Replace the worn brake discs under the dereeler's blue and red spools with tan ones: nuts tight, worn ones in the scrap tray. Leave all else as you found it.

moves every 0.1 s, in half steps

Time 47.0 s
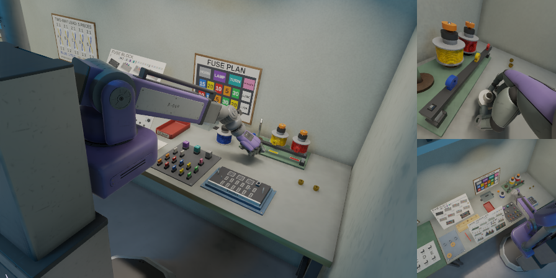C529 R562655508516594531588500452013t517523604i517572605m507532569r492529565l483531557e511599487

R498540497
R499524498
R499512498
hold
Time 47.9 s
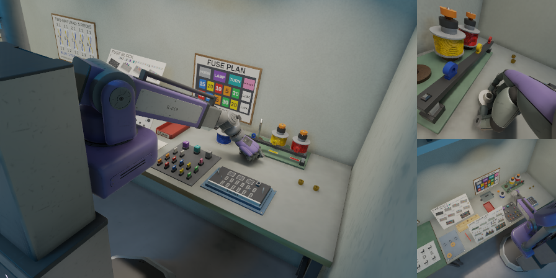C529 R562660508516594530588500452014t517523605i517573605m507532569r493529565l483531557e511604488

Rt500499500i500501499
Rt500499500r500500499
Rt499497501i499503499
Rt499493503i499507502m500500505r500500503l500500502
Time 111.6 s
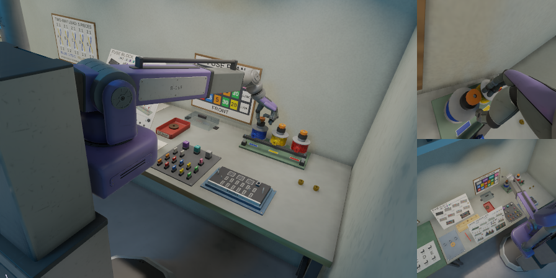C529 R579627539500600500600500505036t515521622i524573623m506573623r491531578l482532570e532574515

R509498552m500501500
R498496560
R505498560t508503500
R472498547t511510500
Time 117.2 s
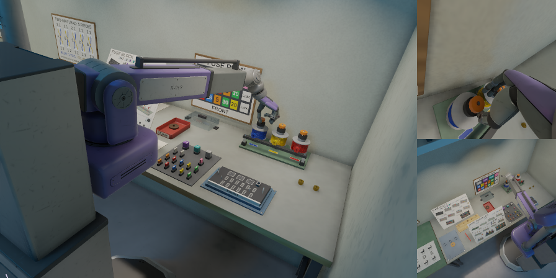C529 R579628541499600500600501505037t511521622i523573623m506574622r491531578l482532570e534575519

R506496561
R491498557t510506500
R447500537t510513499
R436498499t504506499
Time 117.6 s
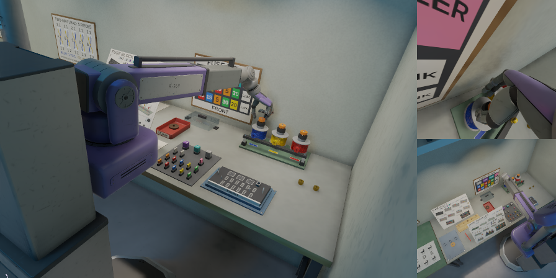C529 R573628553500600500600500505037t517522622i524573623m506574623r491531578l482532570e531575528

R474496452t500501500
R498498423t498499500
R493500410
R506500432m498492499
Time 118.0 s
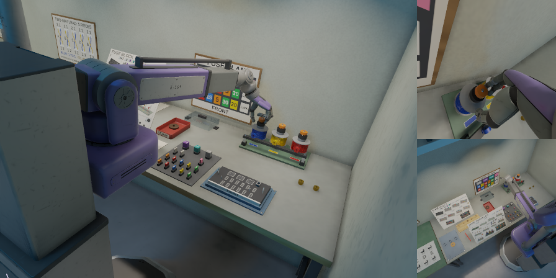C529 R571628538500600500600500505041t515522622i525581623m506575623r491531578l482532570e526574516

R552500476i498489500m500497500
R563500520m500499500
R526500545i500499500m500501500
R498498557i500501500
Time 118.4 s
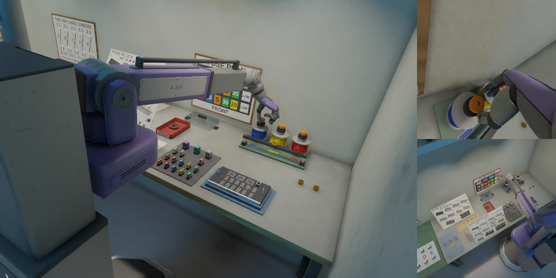C529 R579628543499600500600501505039t508519622i524573623m506574623r491531578l482532570e534575519

R506496561
R493498556t510506500
R449500538t509512499
R436498499t503506499
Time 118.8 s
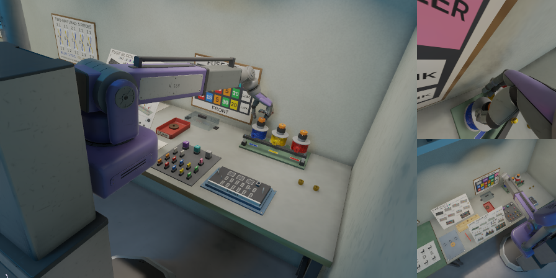C529 R573628553500600500600500505037t517522622i524574623m506574623r491531578l482532570e531575528

R471496452t499501500
R500498422
R493500410m499495499
R507498429m499490499
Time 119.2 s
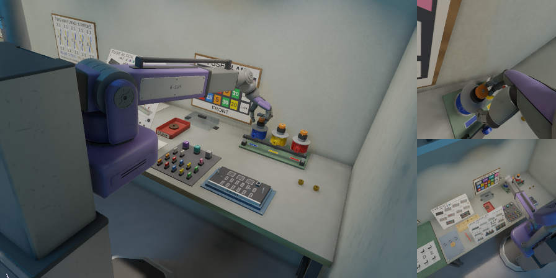C529 R571628538500600500600500505041t515522622i525582623m506575623r491531578l482532570e526575516

R552498473i496488500m500496500
R564500521m500499500
R526500545i500499500m500501500
R497498556
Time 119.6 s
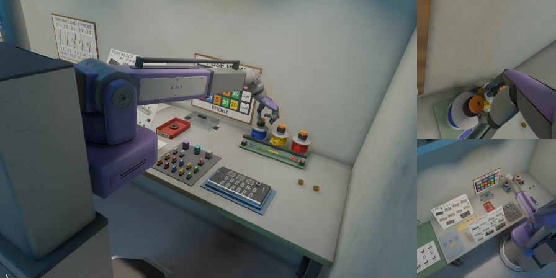C529 R579628543499600500600501505037t507521621i523573623m506573623r491531578l482532570e534575518

R505496563m500501500
R501496543502494499500t514501501
R474496498502480499500t524507502
R461496476503456500500t529511502
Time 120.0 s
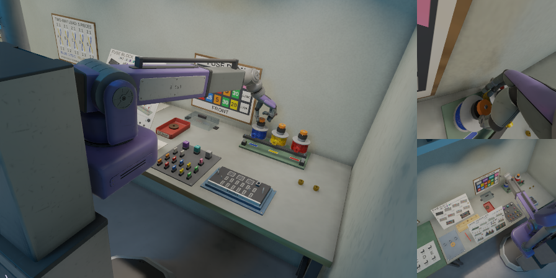C529 R576628546500600500599500517041t512518622i524574623m506574623r491531578l482532570e534575522

R476498480501428502500t523512499
R493498490500408500500t503503500
R501498494500400500500t495499500
R502496496503420501500t492497501
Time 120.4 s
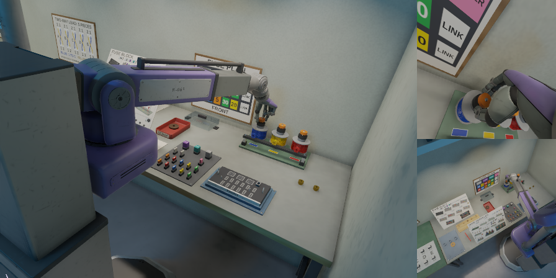C529 R575628545500600499568501573035t519523622i524574623m506574623r491531578l482532570e538575507

R502496496504460499500
hold
R499498498501498502500t499499500
hold
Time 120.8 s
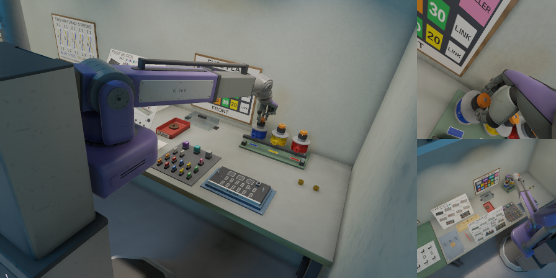C529 R575628545500600500560500580037t516521622i524574623m506574623r491531578l482532570e542575504

R499498498
Rt500505500i500494500m500496500
Rt500506500i500493500m500495500
Ri500492500m500495500
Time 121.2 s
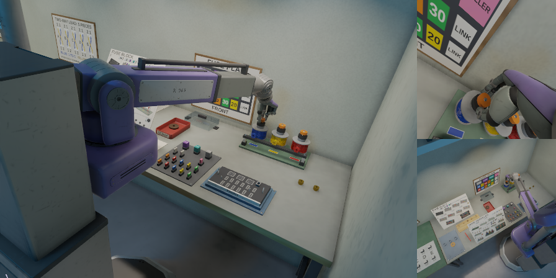C529 R575628544500600500560500580029t515526622i524569623m506570623r491531578l482532570e542575504

Rt500505500m500495500
Rt500505500i500498500m500495500
Rt499500500m500497500
Rt501511496i499489498m500495498r500500498l501500499
Rt502522491i498483496m500490495r500499496l501499496
Rt503530487i497479495m499485494
Rm499486494r500499496l502499496
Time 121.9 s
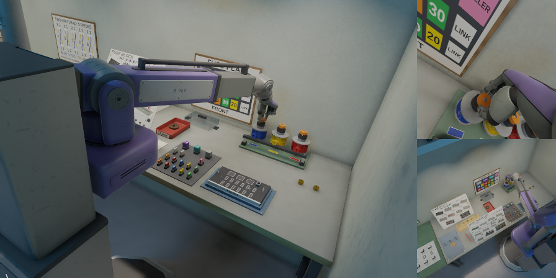C529 R575628544500600500561500580022t515529622i524567623m506566622r492530575l482531566e542575504

R499498498500512500500r500499496l502500496
R498498497500534500500r500499496
R498498497499558498500t505529487m500488495r500499496l501499496
R498498497499578498500r500499496l500499496
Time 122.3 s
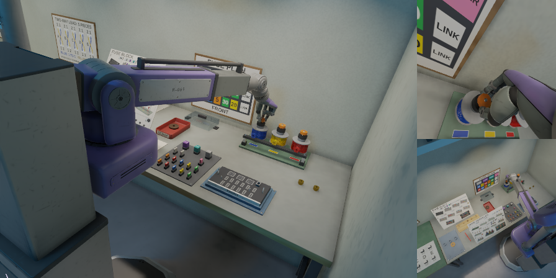C529 R575628545500600500582500558021t509529621i525564623m506566622r492529571l484531562e537575507

R499498496500588500500
R501498494500590500500t513528488i496483495m499485494r500499496l500500497
R501496494499572498500t516528488r500499496
R501496494496540498500
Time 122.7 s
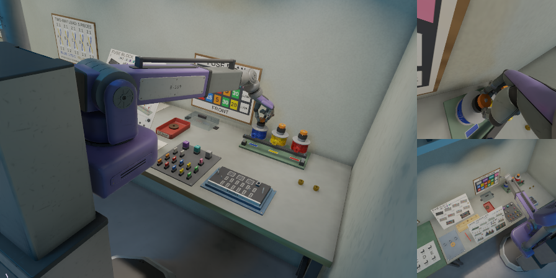C529 R575628545500600501600500507020t505530621i525563623m507567623r492528567l483530558e531575519

R501496494497512500500t520528487m499484493r500500497l500501499
hold
Rt522529487i495483495r500500497
R499496496t512515495i497491498m499492497r500500499
Rt499500500i500499500m499500500r500500501l500499501
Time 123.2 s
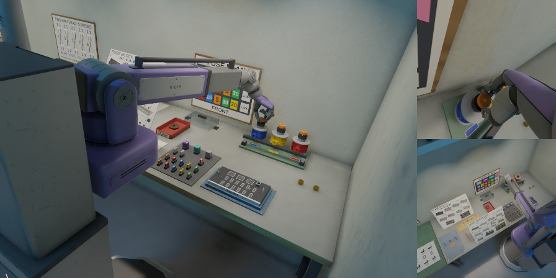C529 R575628545500600500600500506020t506530621i526565623m506567622r492528565l483531557e530575520

Rt499499500i500499500m500501500
Ri499500500m500501500
Rt500499500i499500500m500501500
Rt501499500m500501500
Rt501495500i499504499m500505500r500500501
Rt506491500i499510499m500508500r500500503l500500504
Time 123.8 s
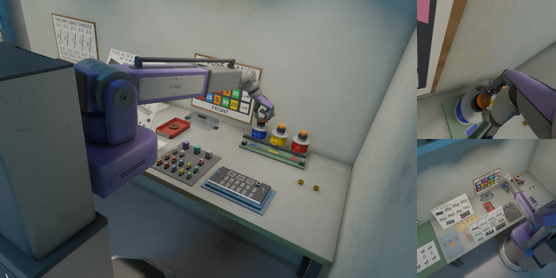C529 R575628545500600500600500505026t505527621i526568624m506570623r492528567l483530557e530575521

Rt507489501i498514498m500511500r500500505l500501508
Rt507490501i498511499m500510500r499502508l500501506
Rt505494501i499505500m500506500
Rm500502500r500502505l500500505
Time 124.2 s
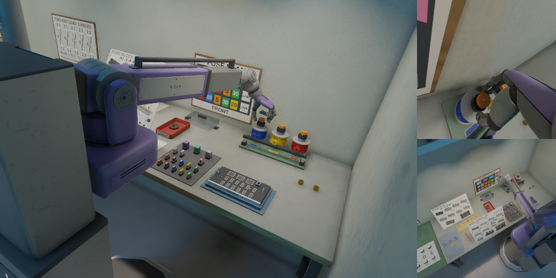C529 R575628544500600500600500505050t513516622i524581623m506582623r491529574l483531564e530575521

Rt502499500m500499500r500502503l500501506
Rm500498500
Rt501500500m500498500r500501501
Rl500501502
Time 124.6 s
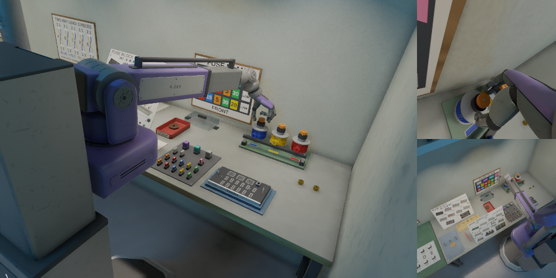C529 R575628544500600500600500505050t515515622i524580623m506581623r491532578l482532569e530575521

R499488498
R499472498
R500450497
R505428497
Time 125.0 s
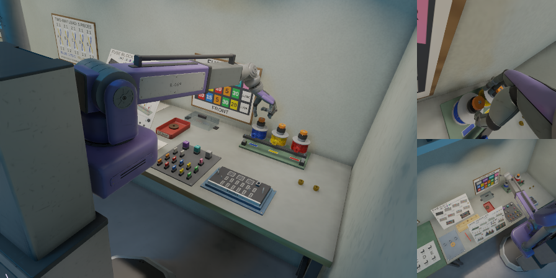C529 R575620544500600500600500505050t515515622i524580623m506580623r492532578l482532570e530570521

R526424484500504500500
R558438464500508500500
R585466451500512500500
R598496444500514500500
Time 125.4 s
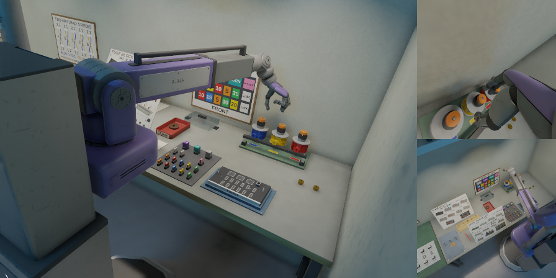C529 R589610537500600500600500498050t515515622i524580623m506580623r492532578l482532570e540560517

R603514441500514500500
R603520441500514500500
R596518445500514497500
R583516452500512497500
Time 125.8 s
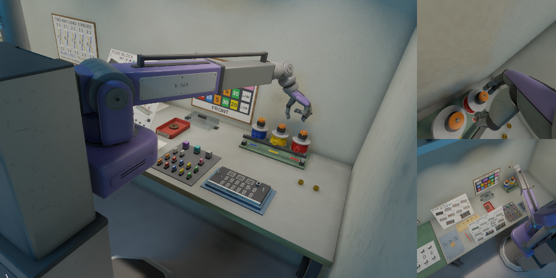C529 R610614525500600500599500488050t515515622i524580623m506580623r492532578l482532570e560563510

R563512461499510498500
R544508472500508500500
R526504482
R510500493
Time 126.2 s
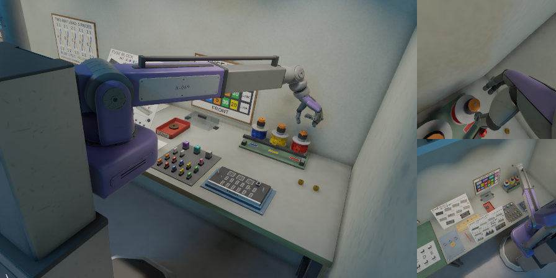C529 R619616520499600500599501484050t515515622i524580623m506580623r492532578l482532570e570565507

hold
hold
R499498498
hold
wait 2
